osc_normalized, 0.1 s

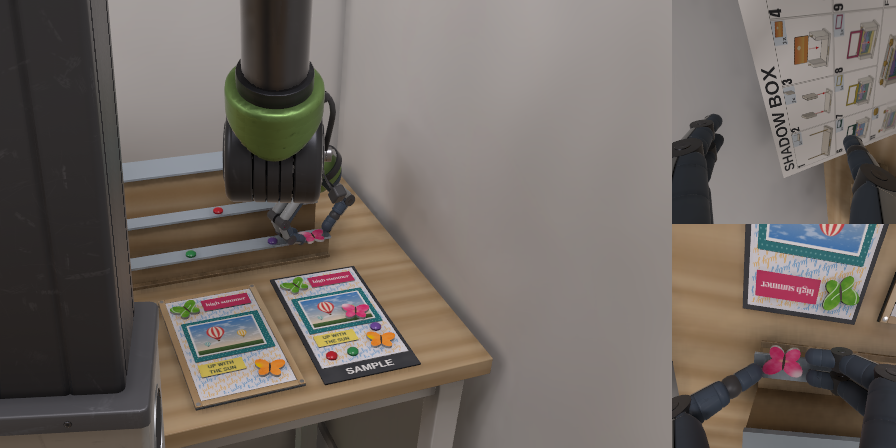R 542 -318 34, 0 0 -100, -45 89 0, 41, tips 0 -30 129, 12 28 130, -12 28 130. L 553 394 286, 67 23 -71, -74 9 -66, 126, tips 0 75 145, 12 -74 147, -12 -74 147. Camera -584 -170 740, 85 -14 -51, -13 -99 5

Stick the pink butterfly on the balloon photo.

[0.000, 0.000, 0.000, 0.000, 0.000, 0.000, 0.50, 0.000, 0.055, -0.006, 0.000, -0.051, 0.001, 0.000, -0.051, 0.001, 0.000, 0.000, 0.000, 0.000, 0.000, 0.000, -1.00, 0.000, 0.000, 0.000, 0.000, 0.000, 0.000, 0.000, 0.000, 0.000]
